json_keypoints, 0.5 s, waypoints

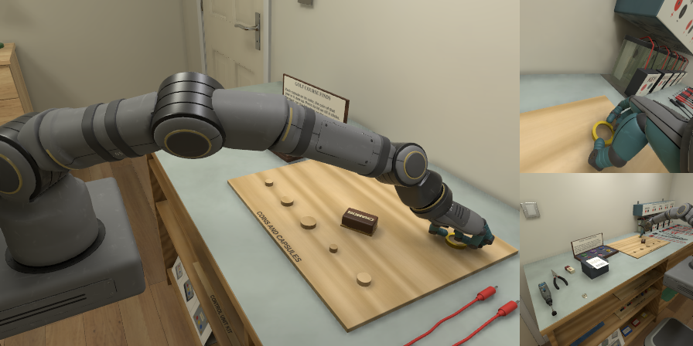R 686 -264 13, 36 23 -91, 54 -84 0, 19, tips 14 16 91, 14 60 92, 5 37 59. Base. Camera 147 -594 456, 37 78 -50, 90 -43 0
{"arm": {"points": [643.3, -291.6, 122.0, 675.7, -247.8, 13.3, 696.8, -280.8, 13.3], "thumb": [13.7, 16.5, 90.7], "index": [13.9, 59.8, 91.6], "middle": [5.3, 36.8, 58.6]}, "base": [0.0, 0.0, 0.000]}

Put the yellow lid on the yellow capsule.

{"arm": {"points": [639.5, -261.7, 136.8, 674.3, -222.8, 28.1, 688.2, -242.7, 28.1], "thumb": [13.3, 18.8, 89.4], "index": [14.0, 55.4, 90.2], "middle": [5.3, 36.8, 55.6]}, "base": [0.0, -0.1, 0.000]}
